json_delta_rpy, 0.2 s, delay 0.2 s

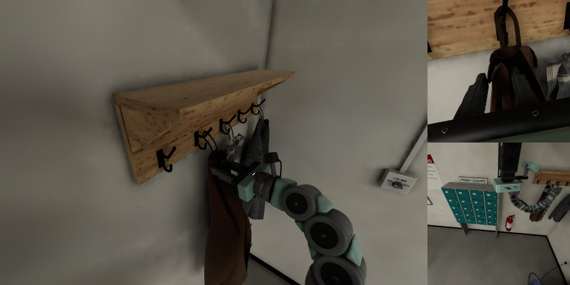R 746 141 1545, 47 87 -14, 88 -46 11, 35. Base. Camera 307 27 1865, 85 26 -46, 29 -96 0

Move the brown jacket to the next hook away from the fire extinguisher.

{"arm": {"position": {"x": -1.2, "y": 8.2, "z": -8.0}, "rotation": {"roll": 2.1, "pitch": -0.8, "yaw": 0.0}, "grip": 0.00}}
